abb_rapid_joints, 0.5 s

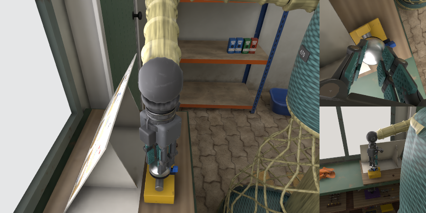R joints 93 2 79 102 90 79 -135, 548 268 138, 1 0 -100, -82 58 0, 30. Torso joints 752. Camera 482 617 580, 15 -78 -61, -98 -19 0
MoveAbsJ [92.5,1.7,78.7,101.9,89.8,78.6,-134.7], vmax, fine, tool0;
g_MoveTo 30.2;
Set_torso [751.8];

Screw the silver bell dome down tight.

MoveAbsJ [92.7,1.6,78.3,101.6,90.0,78.4,-127.7], vmax, fine, tool0;
Set_torso [745.4];
